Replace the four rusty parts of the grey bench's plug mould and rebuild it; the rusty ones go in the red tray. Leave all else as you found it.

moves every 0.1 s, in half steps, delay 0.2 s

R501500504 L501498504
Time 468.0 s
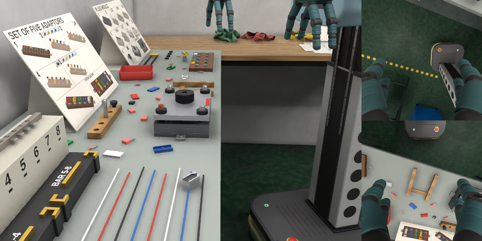C522 R530541554500600500521500402112t519434631i519566631m481566631r481434631e535497630 L573536460500600500479500598112t519566631i519434631m481434631r481566631e642505438

hold
L501498504500502500500
L499500503500508500500
L496500506500514500500
L492500507500518500500
Re498500501 L491500510500524500500e486500497
L489500509498530501500e485500500
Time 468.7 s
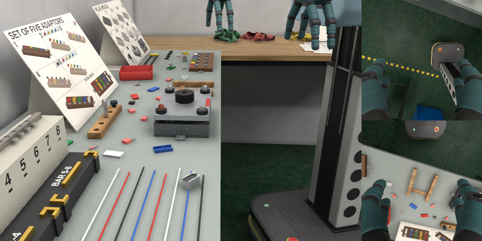C522 R530541554500600500521500402112t519434631i519566631m481566631r481434631e535497630 L572536460500600500484500599112t519566631i519434631m481434631r481566631e641504437

L489500509498536501500e482498499
R503498501e497502499 L487500510498540501500e481494497
Re497500499 L486500508498544501500e483490496
L487498505496546500500e484486498
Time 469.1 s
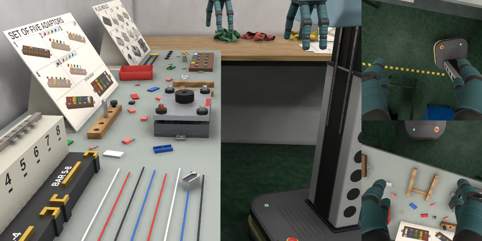C522 R530541554500600500521500402112t519434631i519566631m481566631r481434631e535497630 L570537461500600500501500600112t519566631i519434631m481434631r481566631e638504437

L487498501495550498500e487480499
L490498496493550499500
L492496490492552497500
L496496484492552497500e493486499
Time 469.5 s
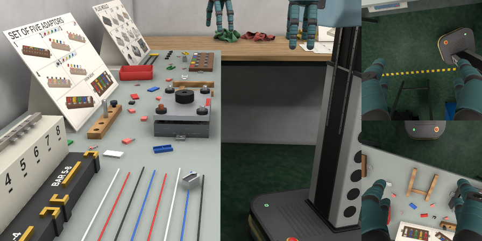C522 R530541554500600500521500402112t519434631i519566631m481566631r481434631e535497630 L567537462501600497529502596112t519566631i519434631m481434631r481566631e636502437

L500494478491550495500e496490500
L505494474491548495500e500498500
L509496468493546494500e504508499
L512496465493544494500
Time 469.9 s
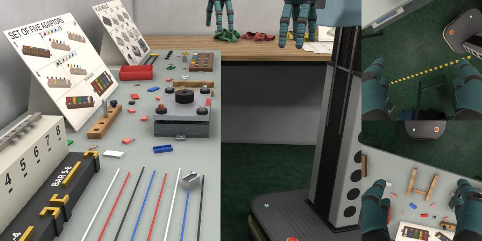C522 R530541554500600500521500402112t519434631i519566631m481566631r481434631e535497630 L566536458502600493556505583112t519566631i519434631m481434631r481566631e635500436

L515498462495542493500
L519500462498540494500
L521502461500538494500
L524506464500536496500e509560507
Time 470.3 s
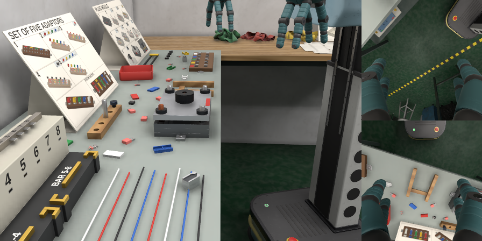C522 R530541554500600500521500402112t519434631i519566631m481566631r481434631e535497630 L568536452503599489575505565112t519566631i519434631m481434631r481566631e637504437

L523508467503534497500e514554507
L522512474506532498500e516544509
L521514477507530497500
L520516481508528499500
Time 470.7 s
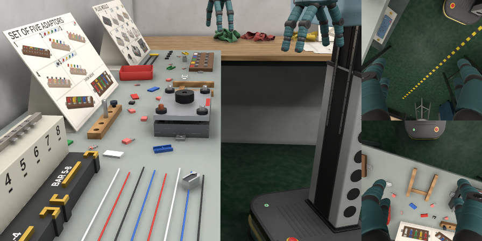C522 R530541554500600500521500402112t519434631i519566631m481566631r481434631e535497630 L572537445502599490588503548112t519566631i519434631m481434631r481566631e640513438

L518516486508526499500
L515518490507522501500
L512516493507520501500
L509514496507518501500
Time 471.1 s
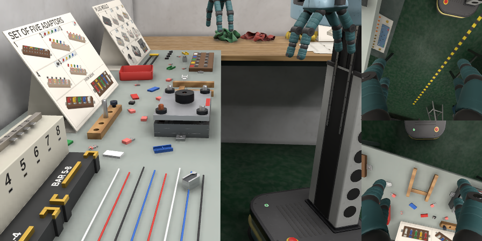C522 R530541554500600500521500402112t519434631i519566631m481566631r481434631e535497630 L575540442502600495594500533112t519566631i519434631m481434631r481566631e644517440

L506512500507516501500
L505508502505512502500
L503506503
hold
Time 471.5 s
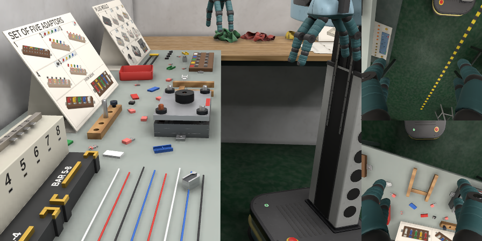C522 R530541554500600500521500402112t519434631i519566631m481566631r481434631e535497630 L576543441500600499597500523112t519566631i519434631m481434631r481566631e645520441

L501500502500502500500
hold
hold
hold
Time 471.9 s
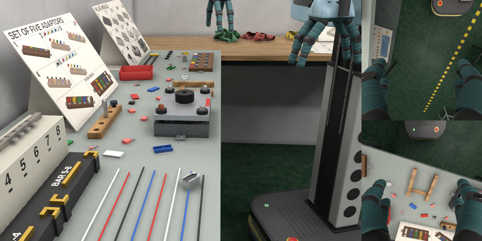C522 R530541554500600500521500402112t519434631i519566631m481566631r481434631e535497630 L576543441500600500598500521112t519566631i519434631m481434631r481566631e646521441

L503498503
hold
B502503499
B506509496
B511517491
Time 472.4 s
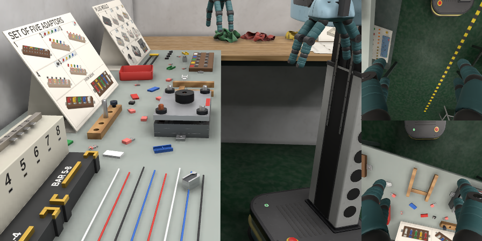C522 R530541554500600500521500402112t519434631i519566631m481566631r481434631e535497629 L576543441500600500598500520112t519566631i519434631m481434631r481566631e645521441

B516526487
B521534483
R500500496 B526541480
B530546477
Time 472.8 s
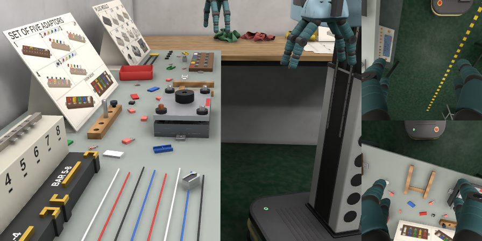C522 R525541547500600500518500402112t519434631i519566631m481566631r481434631e533497622 L568543432500600500599500517112t519566631i519434631m481434631r481566631e637521429

B533551474
B535554472
B537557471
B539559470
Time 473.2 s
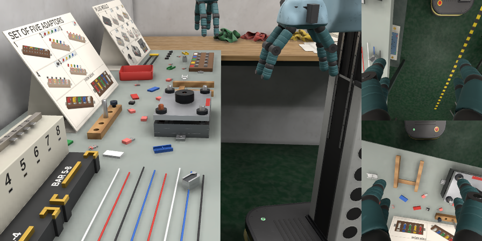C522 R515541531500600500510500401112t519434631i519566631m481566631r481434631e528497606 L549543414500600500600500510112t519566631i519434631m481434631r481566631e618521406

B539560470
B538559470
B537557471
B535553473
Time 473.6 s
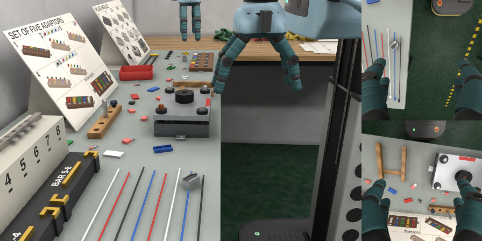C522 R501541514500600500502500400112t519434631i519566631m481566631r481434631e521497587 L524544394500600500600500501112t519566631i519434631m481434631r481566631e593521381

B532549475
B528543478
L504496505 B523537481
B519530485
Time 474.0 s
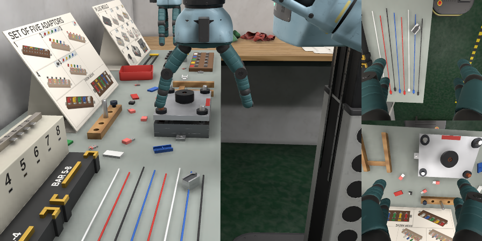C522 R488541500500600500494500400112t519434631i519566631m481566631r481434631e514497573 L503544379500600500600500494112t519566631i519434631m481434631r481566631e570521361

B514523489
B509514493
hold
hold
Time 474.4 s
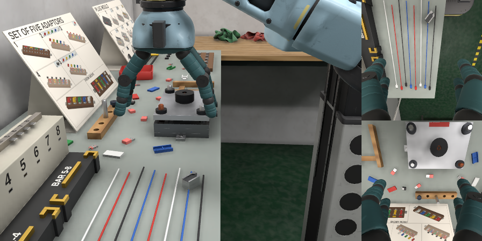C522 R482541494500600500491500400112t519434631i519566631m481566631r481434631e510497566 L492544372500600500600500490112t519566631i519434631m481434631r481566631e558521352

hold
hold
hold
hold
